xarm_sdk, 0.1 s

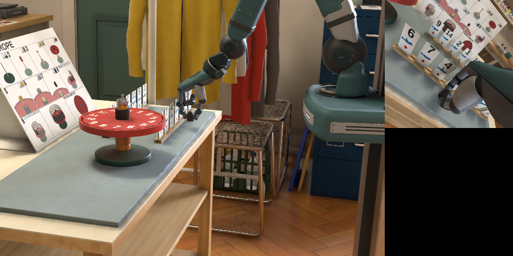R 466 -92 54, 0 0 -100, 97 -25 0, 7, tips 15 31 124, 16 61 125, 7 44 65. Camera 363 1689 541, 5 -96 -28, -100 -6 2
arm.set_servo_cartesian([466.4, -91.6, 54.0, 180.0, 0.1, 75.4])
arm.set_gripper_position(60)
arm.move_thumb(15.3, 31.1, 123.6)
arm.move_index(16.0, 61.4, 124.8)
arm.move_middle(6.8, 44.4, 65.1)

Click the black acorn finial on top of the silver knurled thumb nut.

arm.set_servo_cartesian([477.3, -71.0, 96.2, 180.2, 0.1, 78.4])
arm.set_gripper_position(0)
arm.move_thumb(16.3, 41.3, 120.6)
arm.move_index(17.5, 50.8, 121.4)
arm.move_middle(6.8, 44.3, 64.1)
